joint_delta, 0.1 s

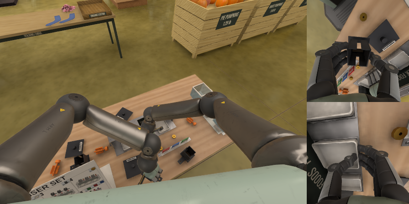R joints 60 10 -109 76 -55 -27 -45, 443 -13 31, 9 2 -100, -94 -32 -9, 0, tips 0 -9 144, 23 7 146, 0 7 146, -23 8 146. L joints 68 2 -119 114 -72 -32 74, 237 0 125, 0 0 -100, 61 79 0, 47, tips 0 34 145, 23 -31 147, 0 -31 147, -23 -31 147. Torso joints 887. Base. Camera 129 -9 865, 59 -7 -80, -12 -99 0

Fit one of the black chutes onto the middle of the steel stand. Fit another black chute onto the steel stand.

R500500500501499499501501t500498500i500501500m500501500r500501500 L500500500501500500500486t500486497i500508499m500508499r500508499 B500500500
